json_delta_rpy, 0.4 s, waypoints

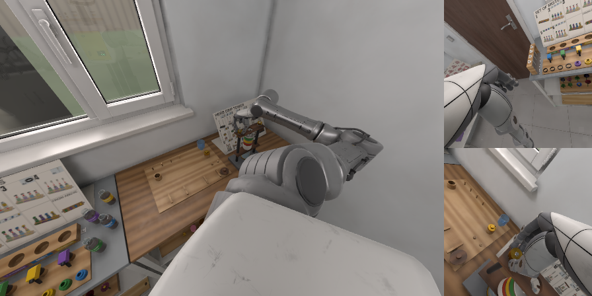R 257 -710 278, 0 0 -100, 97 -26 0, 20, tips 15 32 134, 26 67 135, 7 69 136, -11 47 60. L 451 510 372, 0 0 -100, -100 0 0, 104, tips 9 10 133, 25 -112 135, 6 -113 135, -11 -113 131. Base. Head -66 44. Camera 84 -75 775, 29 -66 -70, -91 -40 0

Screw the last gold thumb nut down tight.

{"right": {"position": {"x": -0.1, "y": -0.6, "z": -0.1}, "rotation": {"roll": 0.0, "pitch": 0.3, "yaw": 7.7}, "grip": 0.22, "thumb": {"thumb_x": 0.0, "thumb_y": -0.8, "thumb_z": 0.0}, "index": {"index_x": -0.3, "index_y": 1.6, "index_z": -0.3}, "middle": {"middle_x": -0.1, "middle_y": 1.8, "middle_z": 0.0}, "ring": {"ring_x": 0.0, "ring_y": 0.1, "ring_z": 0.0}}, "left": {"position": {"x": -0.6, "y": 0.4, "z": 0.7}, "rotation": {"roll": -0.2, "pitch": 0.1, "yaw": 0.1}}, "base": {"forward": -0.1, "left": 0.1, "turn_left": 0.0}}
